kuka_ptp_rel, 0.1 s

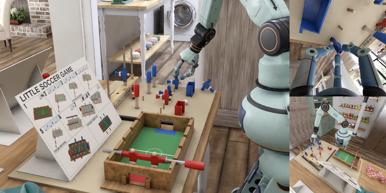R joints 51 44 110 82 24 -125, 402 -374 86, 47 -2 -88, 88 -3 47, 25, tips 0 -20 146, 18 10 146, -17 10 147. Torso joints 315. Base. Camera 125 1243 661, 25 -89 -39, -96 -26 -2

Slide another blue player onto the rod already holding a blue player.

PTP_REL {A1 -0.12, A2 0.27, A3 -0.23, A4 0.17, A5 -0.06, A6 -0.08}
GRIP(15.7)
SET_middle({middle_x 1.2, middle_y -0.7, middle_z 0.4})
